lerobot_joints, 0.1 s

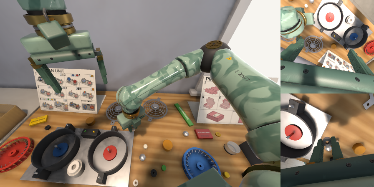R joints 106 24 -115 115 112 -80 96, 386 -77 937, 0 0 -100, 29 -96 0, 20. L joints 140 18 -106 95 164 -105 103, 409 48 1218, 0 0 -100, 0 100 0, 110. Torso joints 342. Base. Camera 143 -28 1384, 70 -25 -67, -34 -94 0
{"right_j1.pos": 105.7, "right_j2.pos": 23.5, "right_j3.pos": -114.7, "right_j4.pos": 115.2, "right_j5.pos": 111.5, "right_j6.pos": -80.1, "right_j7.pos": 96.0, "right_grip.pos": 18, "left_j1.pos": 139.9, "left_j2.pos": 18.1, "left_j3.pos": -106.0, "left_j4.pos": 95.4, "left_j5.pos": 163.7, "left_j6.pos": -105.0, "left_j7.pos": 103.3, "left_grip.pos": 100, "t1.pos": 341.8, "forward.pos": 0.0, "left.pos": 0.0, "turn_left.pos": 0.0}

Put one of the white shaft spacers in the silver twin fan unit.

{"right_j1.pos": 103.6, "right_j2.pos": 16.8, "right_j3.pos": -114.1, "right_j4.pos": 111.9, "right_j5.pos": 110.5, "right_j6.pos": -79.3, "right_j7.pos": 97.8, "right_grip.pos": 0, "left_j1.pos": 139.9, "left_j2.pos": 18.2, "left_j3.pos": -106.0, "left_j4.pos": 95.5, "left_j5.pos": 163.7, "left_j6.pos": -105.0, "left_j7.pos": 103.2, "left_grip.pos": 100, "t1.pos": 341.8, "forward.pos": 0.1, "left.pos": -0.1, "turn_left.pos": 0.0}
